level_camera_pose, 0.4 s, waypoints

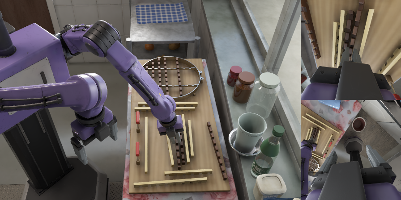R -147 683 475, 0 100 0, -69 0 -73, 94. L 95 1027 748, 27 96 1, -96 27 -3, 14. Base. Camera 1074, -1 73 69, 100 1 0
R463671369500600500431500427094 L524757437527596501404527497014 B500500500

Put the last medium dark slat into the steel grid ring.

L524758437527596501404527498014
